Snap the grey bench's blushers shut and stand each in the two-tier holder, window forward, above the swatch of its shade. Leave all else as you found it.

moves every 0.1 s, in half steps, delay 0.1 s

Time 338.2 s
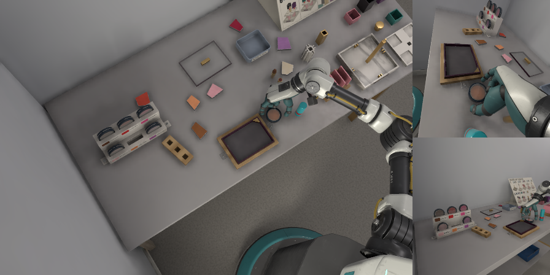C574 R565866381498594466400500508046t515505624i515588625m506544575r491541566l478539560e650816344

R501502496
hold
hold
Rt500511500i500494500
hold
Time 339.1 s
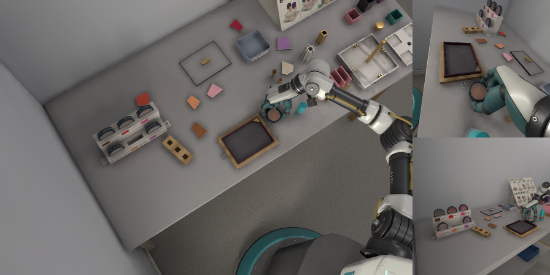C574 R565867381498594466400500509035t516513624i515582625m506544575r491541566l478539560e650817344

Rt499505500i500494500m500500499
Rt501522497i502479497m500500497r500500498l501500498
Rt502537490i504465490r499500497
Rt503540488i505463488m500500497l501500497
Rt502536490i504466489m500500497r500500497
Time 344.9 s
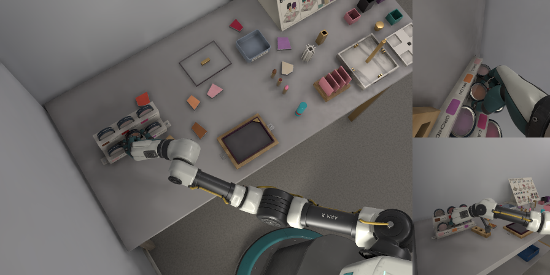C574 R446855357454550573415500447032t516514625i515578625m506545563r490543556l478542551e555830293

R507512488514500508500
R505506491509500505500t500507499i501493499
R504502495t500501500i500501500
Rt500498500i500502500
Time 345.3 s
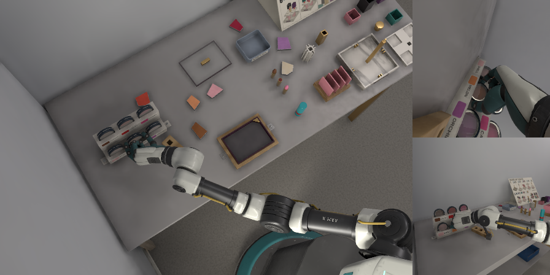C574 R447858355451537579415500447033t516514624i515578625m506545563r490543556l478542551e558836290

Rt500496500i500504500
Rt500496500i500503500
Rm500500501
Rt500499500m500499505r500500503l500500503
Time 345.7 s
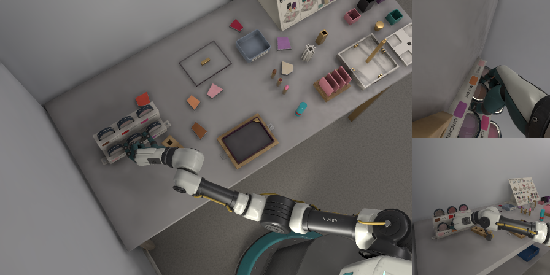C574 R447858355451536579415500447038t516510624i515583625m506545563r490543556l478542551e558836290

Rm500498507r500499504
Rm500499507r500496505l500499504
Rt499501500m500500506r500498505
Rr500500504l501497504
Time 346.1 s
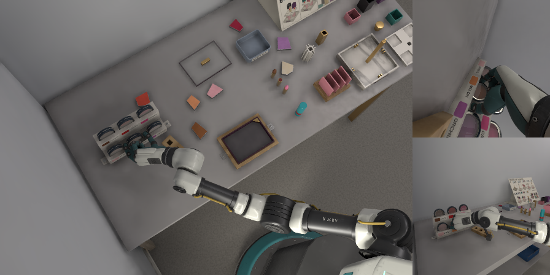C574 R447858355451537579415500447039t516509624i514583625m506543570r490541560l478541554e558836290

Rr500501503l501498503
Rm500500501r500500502l501499503
R501492496r500500502
R507476488
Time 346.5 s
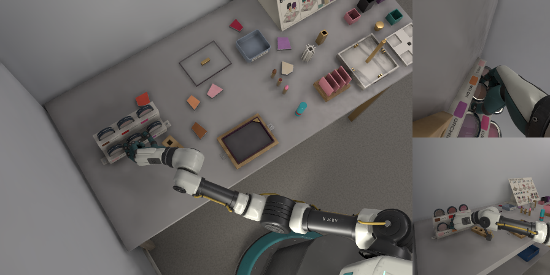C574 R447858355451537579415500447038t515510624i514583625m506544573r490541564l478539558e558836290

R514454475t500494500i500506500r500500501
R520432467t500484500i500516500
R521418463
R521408466
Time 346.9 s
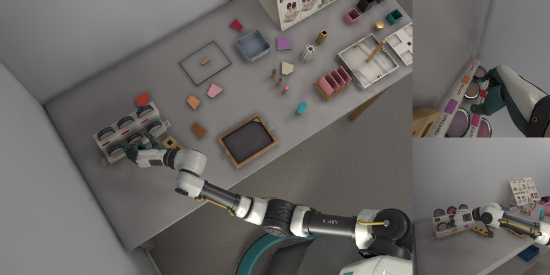C574 R449851351450537579415500447049t515503625i514591626m506543574r490541566l479539559e560839286

R520406467i501502500
R515422474
R510446480
R506472489
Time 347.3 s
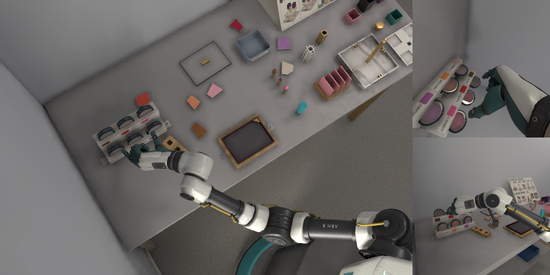C574 R453835346450536579415500447062t515494624i515600625m506543574r490541566l479539559e559839281

hold
hold
hold
hold
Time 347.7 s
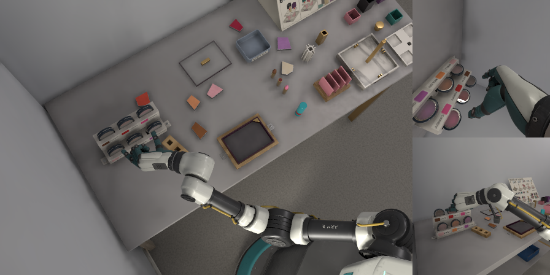C574 R453831344451537579415500447062t515494624i515600625m506543574r490541566l479539559e558839280

hold
hold
hold
hold
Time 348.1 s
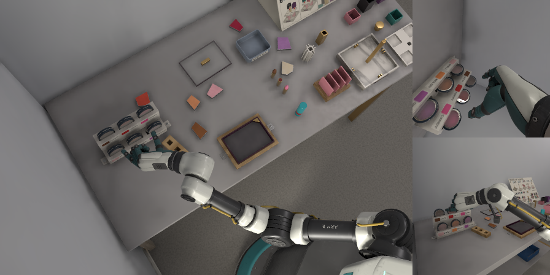C574 R453831344451536579415500447062t515494624i515600625m506543574r490541566l479539559e558839280

hold
hold
hold
hold
